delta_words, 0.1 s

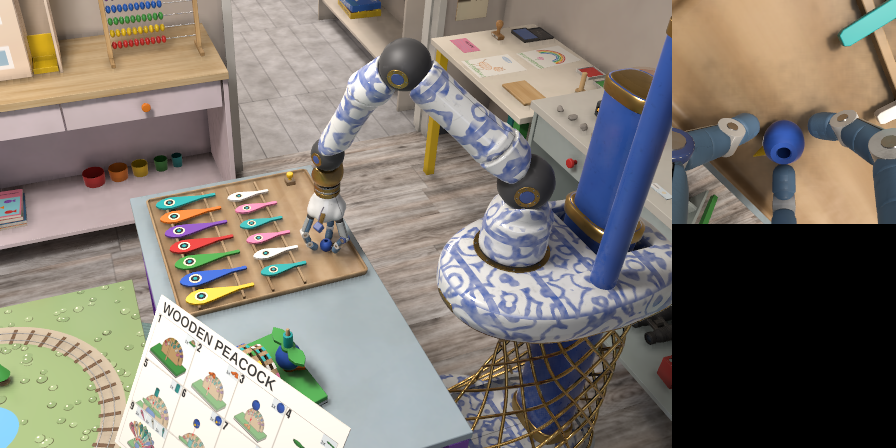R -2 1112 1336, 0 100 0, -75 0 66, 41, tips 0 -28 147, 25 14 147, -25 14 146. Base. Camera 1140, 1 62 78, 100 -2 0

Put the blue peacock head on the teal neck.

R down 2 tipaway 0 open 1t500500500i500500500m500500500 B500500500
